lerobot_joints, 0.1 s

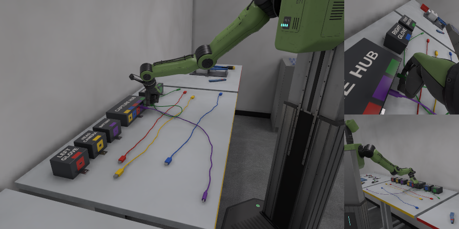R joints 32 30 45 -90 116, 479 -513 22, 17 10 -98, -68 -71 -19, 0, tips 17 37 105, 19 56 108, 6 45 62, -10 43 56. Torso joints 842. Base. Camera 823 639 517, -35 -84 -41, -92 38 -1
{"j1.pos": 32.3, "j2.pos": 29.7, "j3.pos": 44.6, "j4.pos": -89.7, "j5.pos": 115.8, "grip.pos": 0, "thumb_x.pos": 16.6, "thumb_y.pos": 36.8, "thumb_z.pos": 104.8, "index_x.pos": 18.7, "index_y.pos": 55.9, "index_z.pos": 107.7, "middle_x.pos": 6.4, "middle_y.pos": 44.8, "middle_z.pos": 62.5, "ring_x.pos": -10.3, "ring_y.pos": 42.8, "ring_z.pos": 55.6, "t1.pos": 841.9, "forward.pos": 0.0, "left.pos": 0.0, "turn_left.pos": 0.0}

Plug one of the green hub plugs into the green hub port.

{"j1.pos": 34.2, "j2.pos": 29.7, "j3.pos": 41.3, "j4.pos": -87.7, "j5.pos": 115.2, "grip.pos": 0, "thumb_x.pos": 21.2, "thumb_y.pos": 59.3, "thumb_z.pos": 89.0, "index_x.pos": 24.6, "index_y.pos": 31.9, "index_z.pos": 87.7, "middle_x.pos": 6.4, "middle_y.pos": 44.9, "middle_z.pos": 62.5, "ring_x.pos": -10.2, "ring_y.pos": 42.0, "ring_z.pos": 56.0, "t1.pos": 841.9, "forward.pos": 0.0, "left.pos": 0.0, "turn_left.pos": 0.0}
